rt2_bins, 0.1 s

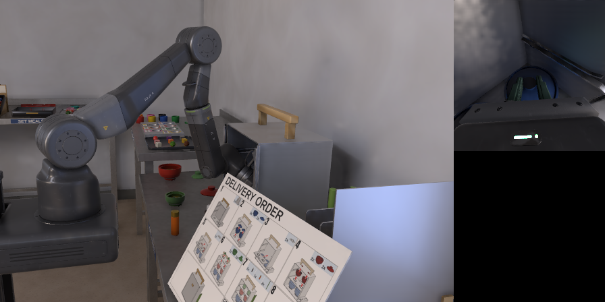R 652 58 856, 64 -54 -54, -64 -77 0, 28. Base. Camera 167 -1004 1306, 27 93 -24, 96 -28 3

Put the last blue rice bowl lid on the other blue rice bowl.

0 128 128 128 128 128 128 163 128 128 128
